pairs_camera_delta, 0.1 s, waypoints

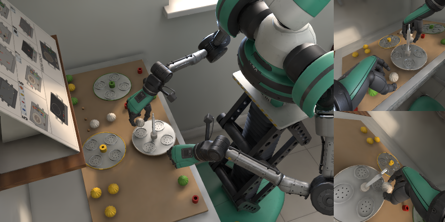R -102 39 1369, -1 64 77, -85 39 -34, 17, tips 15 24 124, 15 70 125, 6 43 68, -10 41 61, -22 40 55. L 47 157 1281, -3 27 96, 100 -5 5, 27, tips 15 -18 125, 15 -76 125, 7 -44 74, -10 -40 66, -21 -39 59. Base. Camera 1152, 0 -64 -77

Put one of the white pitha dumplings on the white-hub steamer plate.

R: position x=+2 y=+17 z=-14 rotation rx=-0.5 ry=-1.3 rz=-1.6 grip=-14 thumb thumb_x=+0 thumb_y=+3 thumb_z=-1 index index_x=+0 index_y=-3 index_z=-1 middle middle_x=+0 middle_y=+0 middle_z=+1 ring ring_x=+0 ring_y=-1 ring_z=+1 little little_x=+0 little_y=+0 little_z=+0 | L: position x=+1 y=-1 z=+0 grip=-1 thumb thumb_x=+0 thumb_y=+0 thumb_z=+0 index index_x=+0 index_y=+0 index_z=+0 middle middle_x=+0 middle_y=+0 middle_z=+0 ring ring_x=+0 ring_y=+0 ring_z=+0 little little_x=+0 little_y=-1 little_z=-1 | base forward=+0 left=+0 turn_left=+0.0
